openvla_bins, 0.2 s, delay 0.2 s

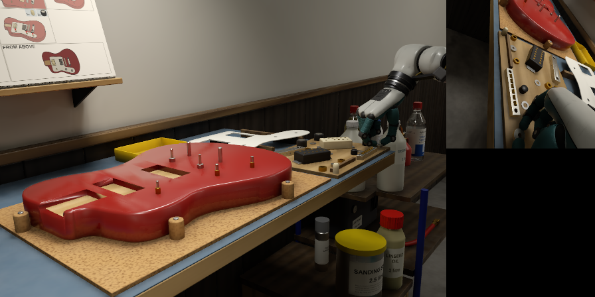R 363 -3 989, 4 97 24, -95 11 -30, 4, tips 18 32 107, 18 59 108, 6 43 65, -9 41 58, -21 41 52. Base. Camera 258, -4 -97 -24

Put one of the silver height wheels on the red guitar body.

127 105 122 128 128 128 0 128 128 128 128 128 128 128 128 128 128 128 128 128 128 128 128 128 128
